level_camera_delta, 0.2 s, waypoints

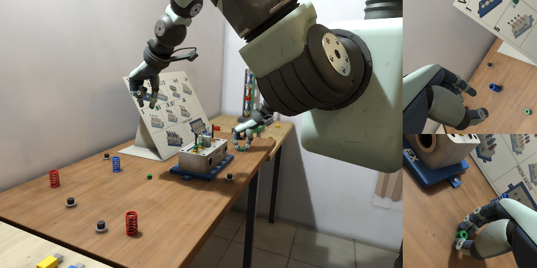R 158 336 1006, 0 100 0, -95 0 32, 11, tips 13 27 104, 20 51 105, 5 51 105, -8 34 55. L -139 133 741, 1 100 0, 81 -1 -59, 13, tips 12 -21 104, 13 -57 106, 5 -36 62, -8 -33 55. Base. Camera 350, 1 27 96, 100 -3 0

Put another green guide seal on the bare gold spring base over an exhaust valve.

R500500500500499500495t500504500i500498500m500499500r500500499 L500500500t500500500i500500500m500500500r500500500 B500499501
